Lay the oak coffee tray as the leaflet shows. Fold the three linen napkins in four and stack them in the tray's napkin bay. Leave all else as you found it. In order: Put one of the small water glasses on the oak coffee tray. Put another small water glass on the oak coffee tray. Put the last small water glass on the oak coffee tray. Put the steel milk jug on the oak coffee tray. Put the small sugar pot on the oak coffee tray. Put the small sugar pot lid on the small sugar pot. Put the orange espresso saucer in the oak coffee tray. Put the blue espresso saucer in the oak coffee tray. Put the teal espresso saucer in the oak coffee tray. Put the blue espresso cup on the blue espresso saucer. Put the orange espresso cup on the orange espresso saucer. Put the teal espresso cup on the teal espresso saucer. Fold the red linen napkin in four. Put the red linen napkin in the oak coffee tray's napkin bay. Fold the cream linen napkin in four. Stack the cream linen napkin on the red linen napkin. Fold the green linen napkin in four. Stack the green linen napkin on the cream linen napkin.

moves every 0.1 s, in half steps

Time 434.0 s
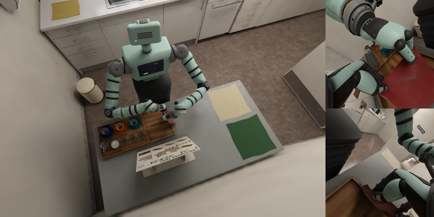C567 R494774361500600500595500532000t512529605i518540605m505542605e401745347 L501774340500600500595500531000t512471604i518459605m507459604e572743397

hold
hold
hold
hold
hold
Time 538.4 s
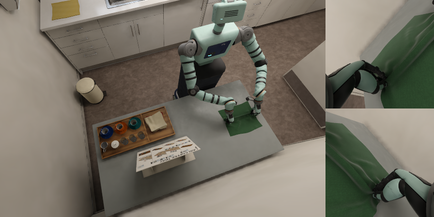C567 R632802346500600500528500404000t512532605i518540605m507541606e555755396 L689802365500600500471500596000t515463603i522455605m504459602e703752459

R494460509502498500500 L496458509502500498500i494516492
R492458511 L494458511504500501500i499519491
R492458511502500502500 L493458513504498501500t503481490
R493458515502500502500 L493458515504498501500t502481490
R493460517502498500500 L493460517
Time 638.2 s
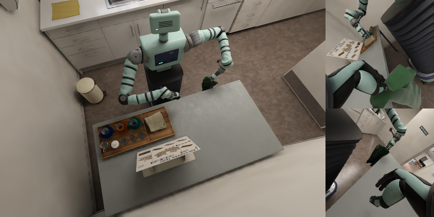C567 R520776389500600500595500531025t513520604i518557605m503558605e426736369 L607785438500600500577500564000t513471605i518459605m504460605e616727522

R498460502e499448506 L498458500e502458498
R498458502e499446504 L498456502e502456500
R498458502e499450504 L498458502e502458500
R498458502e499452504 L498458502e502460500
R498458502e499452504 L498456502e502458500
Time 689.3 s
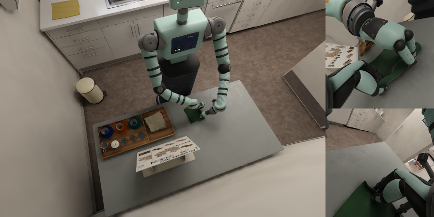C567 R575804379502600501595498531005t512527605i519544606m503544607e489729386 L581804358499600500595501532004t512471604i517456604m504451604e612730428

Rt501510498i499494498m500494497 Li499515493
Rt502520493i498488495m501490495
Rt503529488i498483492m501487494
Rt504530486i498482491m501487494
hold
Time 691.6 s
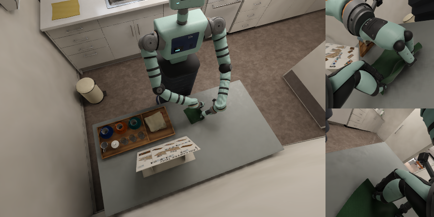C567 R575801379501600500595499532000t513530605i517542605m505542607e488729384 L581801358500600500595500532000t512468603i517457604m504455603e614729429

R497466504500500502500 L497466504
R497462506 L497462506t504475489
R497462506 L497462506500502500500m500505498
R497462506 L497462506i499515492
R495462505 L497462506t504475488i499516492m500506498
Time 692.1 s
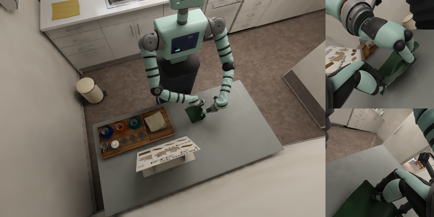C567 R574791380500600500595500531000t513530605i517542605m505542607e485725380 L581791359501600500595499531000t512468604i518457605m503455603e620728431

R495464505 L497462506
R497468506 L497468506t504474488
R497472504 L497474506i498517492
R497478504 L497478504m501506498
R497484504 L498484502
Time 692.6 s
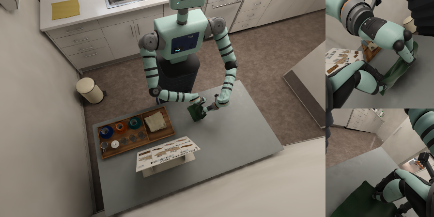C567 R574784381500600500595500531000t513530605i517542605m505542607e482722377 L580784360500600500595500531000t512468604i518457605m503456604e624726432

L498490502t504473487i498518491m501507497
hold
hold
hold
hold
hold
hold
hold
hold
hold
hold
hold
hold
hold
hold
hold
hold
hold
hold
hold
hold
hold
hold
hold
hold
hold
hold
hold
hold
hold
hold
hold
hold
hold
hold
hold
hold
hold
hold
hold
hold
hold
hold
hold
hold
Ri498482491
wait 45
R497490504 L499492504
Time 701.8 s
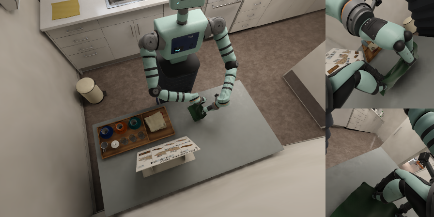C567 R573784381500600500595500531000t513530605i518542605m505542607e482721377 L580784360500600500595500531000t512468604i518457605m503456604e624725432

R499484506 L499484506
R499476508 L499476508
R498470510 L499470508
R500466510498498500500 L498464510
R500464510 L500462512500498500500
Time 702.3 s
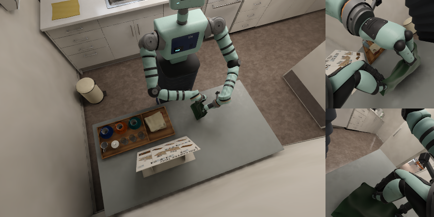C567 R574776383500600499595500532000t513530605i518542605m505542607e481719374 L580776362500600500595500532000t512468604i518457605m503456604e628723433

R500462512 L500462512
R499462514 L502462513
R501462515 L501462515
R501462515 L501464515
R499464514 L501464515
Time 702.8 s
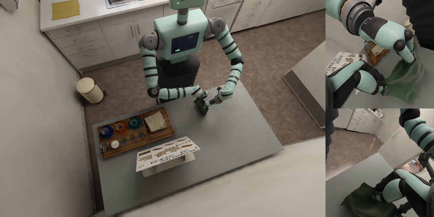C567 R574767386500600499595500532000t513530605i518542605m505542607e481715371 L581767365501600500595500532000t512468604i518457605m503456604e634720436

R501464515 L501462515
R501468515 L502468513
R500474512 L500474510
R499478508 L500478508
R499484506 L501484506
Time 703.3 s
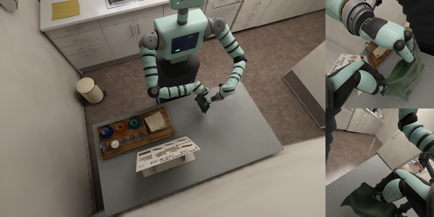C567 R575760388500600499595500532000t513530605i518542605m505542607e481711369 L582760368500600500595500532000t512468604i518457605m503456604e638716437

hold
R499496504 L498496502
hold
hold
hold
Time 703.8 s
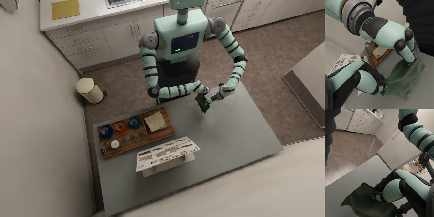C567 R575759389500600499595500532000t513530605i518542605m505542607e481711369 L582759368500600500595500532000t512468604i518457605m503456604e638716437

hold
hold
hold
hold
hold
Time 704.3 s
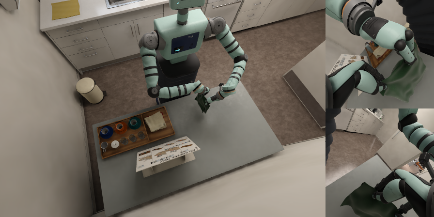C567 R575759389500600499595500532000t513530605i518542605m505542607e481711369 L582760368500600500595500532000t512468604i518457605m503456604e638716437

hold
hold
hold
hold
hold
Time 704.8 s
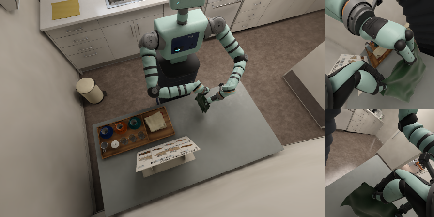C567 R575759389500600499595500532000t513530605i518542605m505542607e481711369 L582760368500600500595500532000t512468604i518457605m503456604e638716437

hold
hold
hold
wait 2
B500499500
B500491500
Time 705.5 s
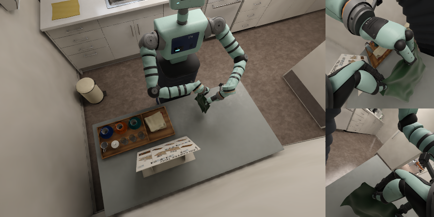C567 R575759389500600499595500532000t513530605i518542605m505542607e481711369 L582760368500600500595500532000t512468604i518457605m503456604e638716437

B501478500
B502466500
B502455500
B502447500
R490496498 B503441501
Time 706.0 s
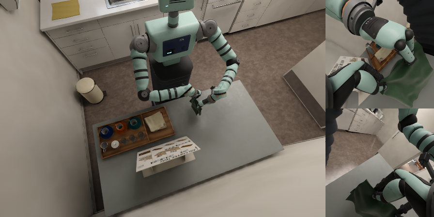C567 R556759381500600499595500532000t513530605i518542605m505542607e461711362 L563760361500600500595500532000t512468604i518457605m503456604e618716429

B503439501
B502440500
B502445500
B502452500
B502461500
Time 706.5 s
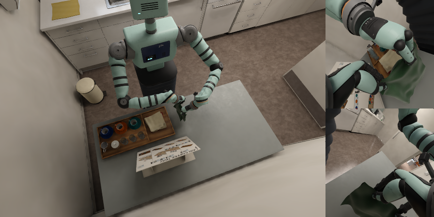C567 R526759370500600500595500532000t513530605i518542605m505542607e433711351 L533759349501600500595499532000t512468604i518457605m503456604e590716419

B501472500
B501486500
hold
hold
hold
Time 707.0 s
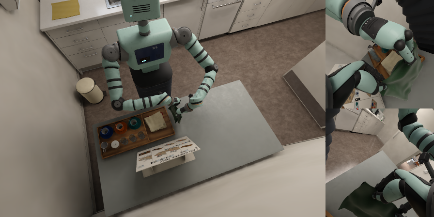C567 R520759367500600499595500532000t513530605i518542605m505542607e427711348 L527760347500600500595500532000t512468604i518457605m503456604e583716416

hold
hold
hold
hold
hold
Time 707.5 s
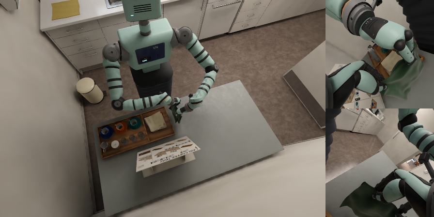C567 R519759367500600500595500532000t513530605i518542605m505542607e426711348 L526759347500600500595499532000t512468604i518457605m503456604e583716416

hold
hold
hold
hold
hold
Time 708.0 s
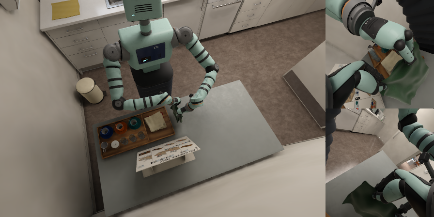C567 R520759368500600499595500532000t513530605i518542605m505542607e426711348 L527760347500600500595500532000t512468604i518457605m503456604e583716416

hold
hold
hold
hold
hold
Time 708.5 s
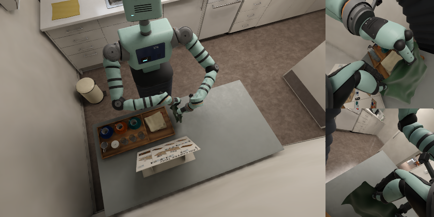C567 R520759368500600499595500532000t513530605i518542605m505542607e426711348 L527760347500600500595500532000t512468604i518457605m503456604e583716416

hold
hold
hold
hold
hold
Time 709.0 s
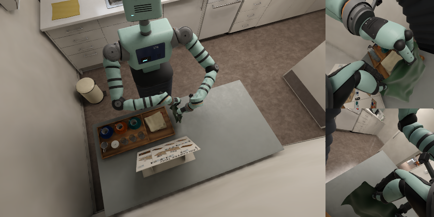C567 R520759367500600499595500532000t513530605i518542605m505542607e426711348 L527760347500600500595500532000t512468604i518457605m503456604e583716416

hold
hold
hold
hold
hold
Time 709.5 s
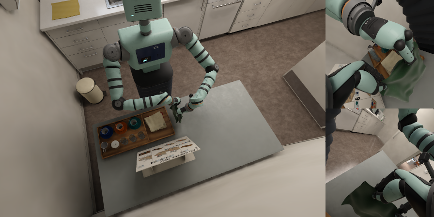C567 R520759368500600499595500532000t513530605i518542605m505542607e426711348 L527760347500600500595500532000t512468604i518457605m503456604e583716416

hold
hold
hold
hold
hold
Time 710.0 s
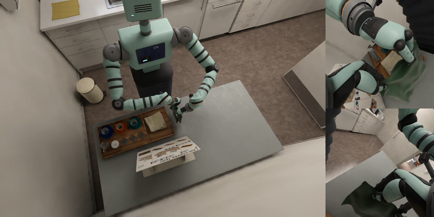C567 R520759368500600499595500532000t513530605i518542605m505542607e426711348 L527760347500600500595500532000t512468604i518457605m503456604e583716416

hold
R498496502 L498496502
Re500502498 Le501502496
R498496502e501506494 L498496502e503506496
Re501510492 L498496502e505512495
Re502512488 Le509514494
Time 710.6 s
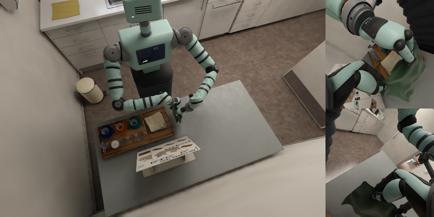C567 R520759368500600499595500532000t513530605i518542605m505542607e426712347 L527760347500600500595500532000t512468604i518457605m503456604e584717416

Re503514486 Le510516492
Re503516486 Le510518490
Re503514484 Le512518490
Re505514485 Le512518490
Re505514487 Le510518490
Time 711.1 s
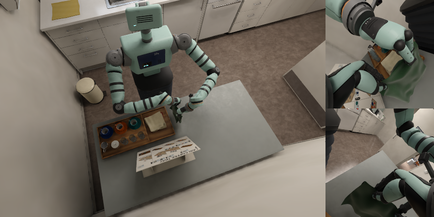C567 R520759368500600499595500532000t513530605i518542605m505542607e427716343 L527760347500600500595500532000t512468604i518457605m503456604e587722413

Re504514489 Le508516489
Re504512491 Le506512491
R498498502e503508493 L498498502e505510493
Re503506494 Le503506496
hold
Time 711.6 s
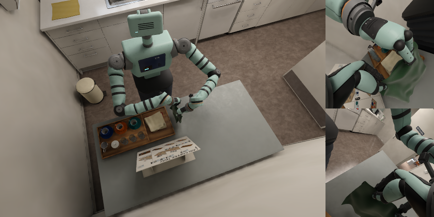C567 R520759367500600499595500532000t513530605i518542605m505542607e428719341 L527760347500600500595500532000t512468604i518457605m503456604e589725412

hold
hold
hold
hold
R496502501 L494502501
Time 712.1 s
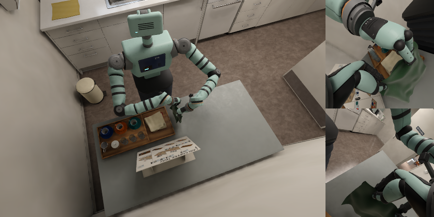C567 R520759367500600499595500532000t513530605i518542605m505542607e428719341 L527759347500600500595500532000t512468604i518457605m503456604e589725412

R490504500 L490504500
R484508499 L486508499
R480512498 L482510499
R478514498 L478512498
R476514497 L474514497
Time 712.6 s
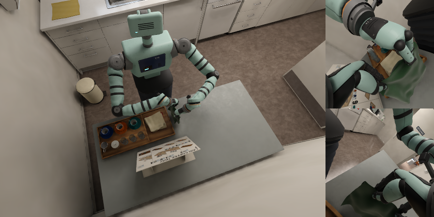C567 R515763367500600499595500532000t513530605i518542605m505542607e424721341 L522763346500600500595500532000t512468604i518457605m503456604e587727410

R476514497502502500500 L474514497
R476514497 L476512497
R476512496 L476510496
R474510495 L474510495
R474508495 L474508495
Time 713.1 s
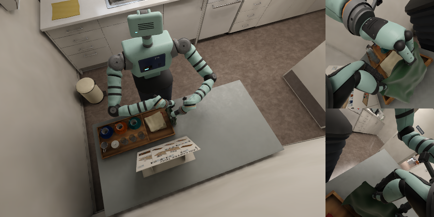C567 R509767365500600500595500531000t513530605i518542605m505542607e417723342 L516767344500600500595500532000t512468604i518457605m503456604e583730407

R472506495 L472504495
R473502493 L473502493
R473500493 L473502493500502502500
R473502493 L473500493
R473502493 L472500495498500500500
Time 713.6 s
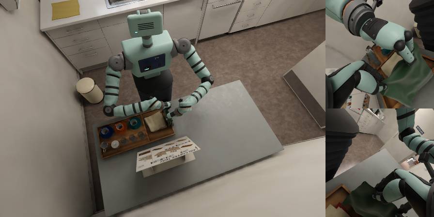C567 R501768363500600500595500531000t513530605i518542605m505542607e409723342 L508768342500600500595500532000t512468604i518457605m503456604e578732403

R473502493 L473502493
R472504495 L473504493500500498500
R472504495500500498500 L473504493501500496500
R473506493 L472504495501500496500
R475508493502500498500 L472506495501500496500
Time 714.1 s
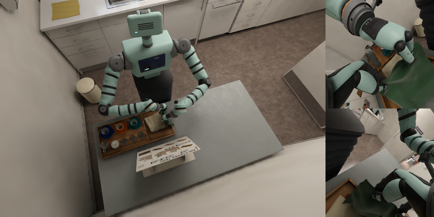C567 R494770360501600501595498531000t513530605i518542605m505542607e401723344 L501770340502600501595497532000t512468604i518457605m503456604e572732398

R475508493503500496500 L475508493501500496500
R475506493501500496500 L475508493501500496500
R474508495 L475506493501500494500
R475508493500500498500 L474506495501500494500
R475508493501500496500 L474508495501500496500
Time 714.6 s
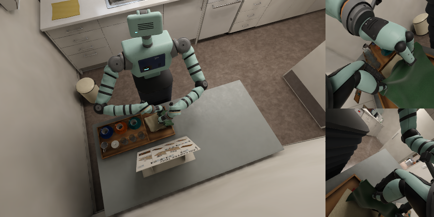C567 R487773358505600502595495531000t513530605i518542605m505542607e392724347 L494773337507600503595492531000t512468604i518457605m503456604e565731393

R475510493501500496500 L475508493501500496500
R474510495501500496500 L475508493501500494500
R477510494501500496500 L476510496501500492500
R477512494503500496500 L476510496501500492500
R478512496503500494500 L477512494501500492500
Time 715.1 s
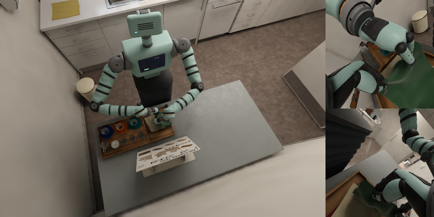C567 R480776356509600504594490531000t513530605i518542605m505542607e384725351 L487776335514599505594486531000t512468604i518457605m503456604e557731388

R478512496501500494500 L479512494501500492500
R478514496501500494500 L478512496501500492500
R479516494501500494500 L478514496502500490500
R479516494501500494500 L478514496502500490500
R478514496501500494500 L478514496501500492500
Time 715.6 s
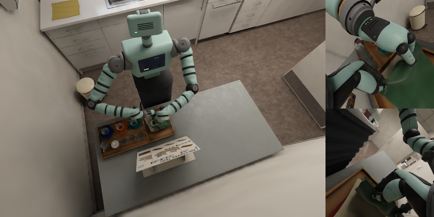C567 R474781353515599505594484531000t513530605i518542605m505542607e378726356 L481781333522597507592477531000t512468604i518457605m503456604e548729384

R480514496503500494500 L479516494501498492500
R480516496503500494500 L481516494501498492500
R480518496501500494500 L482514497501500492500
R482516497501500496500 L482516497501500492500
R482518497501500496500 L482518497501500494500
